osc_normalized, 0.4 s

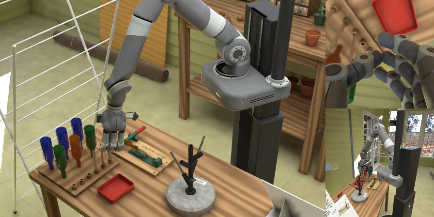R 614 23 205, 22 0 -98, 8 100 2, 0, tips 0 -8 174, 30 5 176, 0 12 178, -30 2 176. Base. Camera 925 1433 1388, -30 -76 -58, -92 38 -3

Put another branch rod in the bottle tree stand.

[0.023, -0.030, -0.005, 0.002, -0.031, -0.001, 1.00, 0.000, -0.013, 0.004, 0.000, 0.012, 0.006, 0.000, 0.005, 0.000, 0.000, 0.017, 0.006, 0.000, 0.000, 0.000]
